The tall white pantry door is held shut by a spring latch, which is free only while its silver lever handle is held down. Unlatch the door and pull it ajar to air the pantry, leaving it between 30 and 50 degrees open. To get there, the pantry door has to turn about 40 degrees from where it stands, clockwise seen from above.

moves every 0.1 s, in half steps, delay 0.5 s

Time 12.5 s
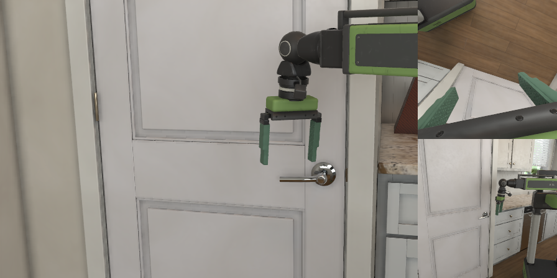C512 R542581564494600506404496474110e561514540

hold
R502500504501504499500
R503500508504512498496
R508498515507524498500
R512498522511534500497
R515496528513542501500
R515496531514544499497
R515494531516546501500
R515494531516546501497
R515492531516546504500
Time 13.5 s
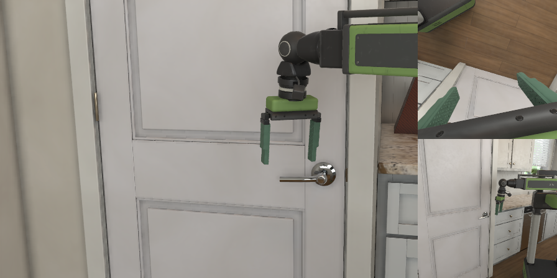C512 R542581564495600508403497477106e561514540

R515492531516544504497
R515490531517544505500
R515490531517544505497
R515488531519544506500
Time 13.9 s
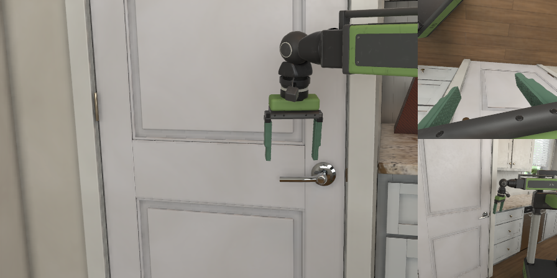C512 R545581570498599517400498503100e562514539

R514488529517544508497
R514486529519544509500
R514484529520542511497
R514484529520542511500
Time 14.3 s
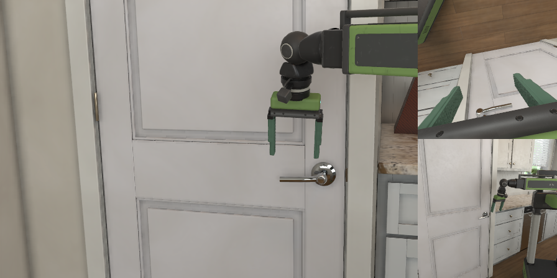C512 R547580574501597524403495525094e562514538

R511482529522542512497
R511482529520542513500
R511482529520540513497
R512480528520540516500
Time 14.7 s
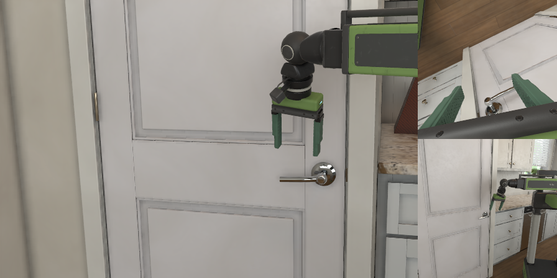C512 R550577580505594534415487551088e562514538

R512480528520540516497
R512478528522540518500
R510476528523538519497
R508476527523538519500
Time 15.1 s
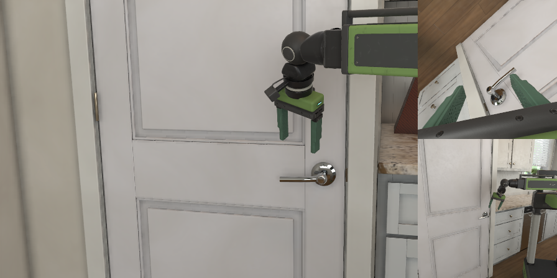C512 R552575584508590543430475567082e563514536

R508476527522536520497
R509476525523536522500
R509474525523534522497
R508472524524534525500
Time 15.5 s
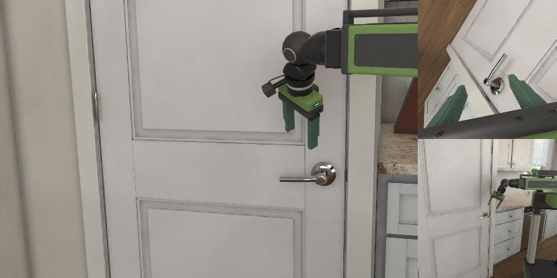C512 R554572589511586550448462576076e563514536

R507472525524534525496
R505472524525532526500
R505472524524532527500
R504472520522528526500
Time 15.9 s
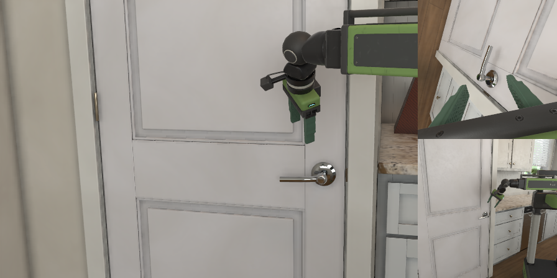C512 R556568594513580559473446580070e563514535

R503476517519524520500
R503482511513516515500
hold
R500496503
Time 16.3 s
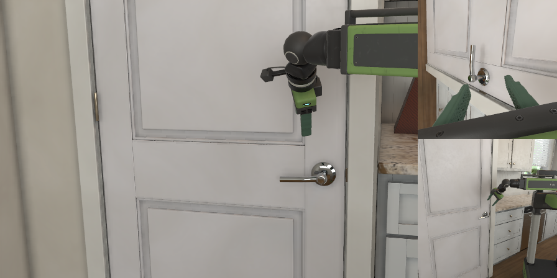C512 R557564598515573566496433574063e563514534

hold
hold
hold
R500506500e500506500
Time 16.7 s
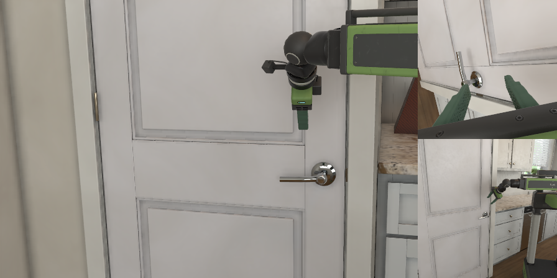C512 R558560601515568572515426566063e564514533

R500516500e500518500
R500532500e500532500
R500546500e500544500
R500558500e500554503
R500570500e500558506
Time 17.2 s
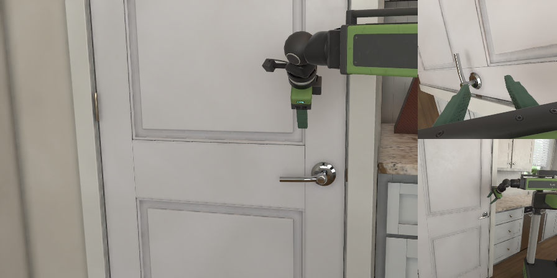C512 R558559601515567573518426565063e564514533

R500570500e500560506
R500570500e500560506
R499566499e499558501
R499568499e499558501
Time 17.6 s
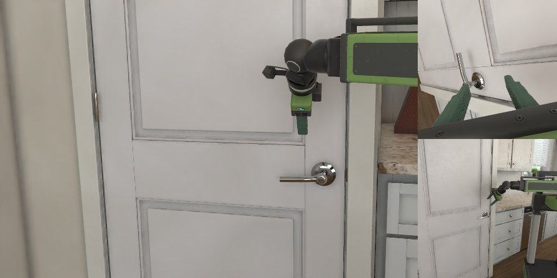C512 R558565601515567573517426565063e564518533

R499566499e499558501
R500564500e500558500
R500566500e501558501
R500564500e500558500
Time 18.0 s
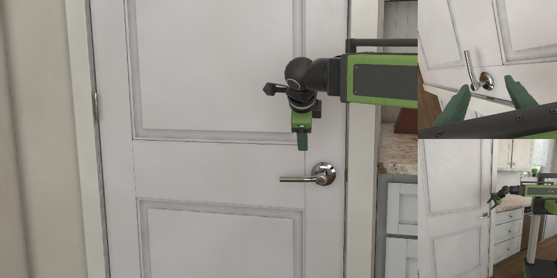C512 R558575601515568572518427566063e564528534

R500564500e500558500
R500564500e500558500
R499564499e500558500
R499564499e499558501
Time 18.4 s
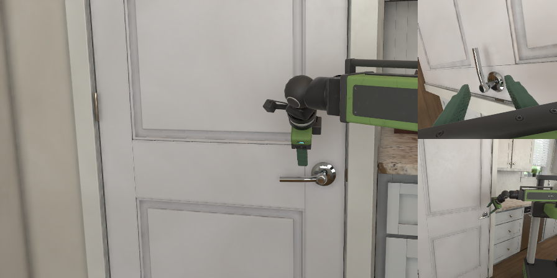C512 R558585601515568572518427566063e564538534

R500564500e500558500
R500558500e500558497
R500546500e498554496
R500532500e498538496
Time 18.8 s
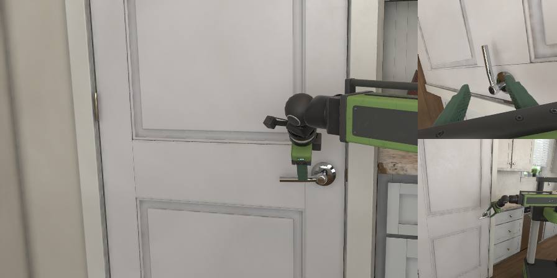C512 R558594601515568572518427566063e564548534

R500516500
hold
hold
R498496514501500499497
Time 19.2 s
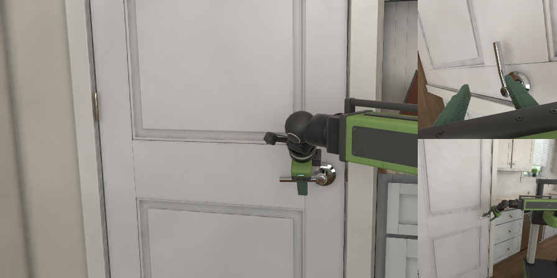C512 R558605601515568572518426565063e564558534

R496494531503498500500
R492492555506494503493
R489494571505490507486
R490498578502488510500
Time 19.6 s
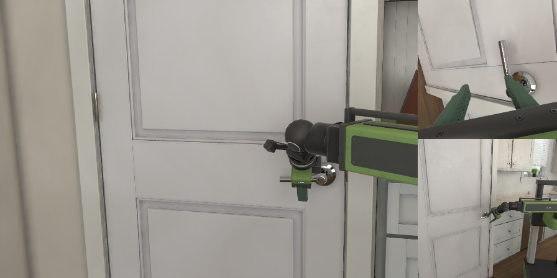C512 R558608601515567573517426565063e564563533

R493504578499486513500
R496514567493488513500
R498522555488490513500
R502526540486494512500
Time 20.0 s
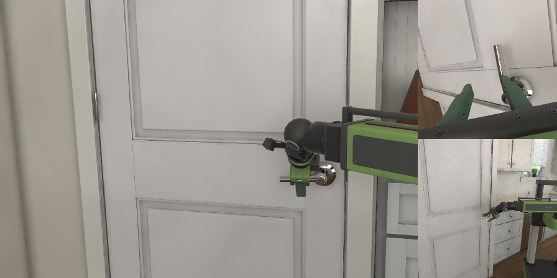C512 R557607607514566574517425564047e563563536

R502524527486498509500
R503518514490500505500
hold
hold
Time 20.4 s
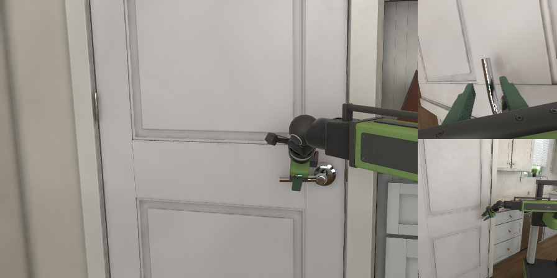C512 R556608619504568574517427566046e567563547

R500500500500500500460
R500500500500500500460
R500500500500500500463
hold
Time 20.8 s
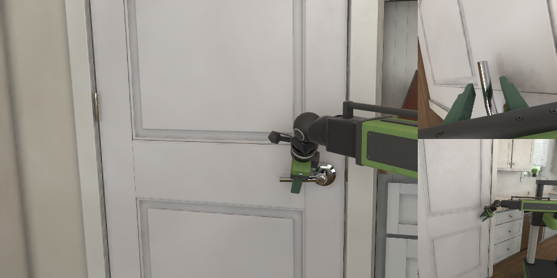C512 R556612623500573569519433571046e569563556

hold
hold
hold
hold
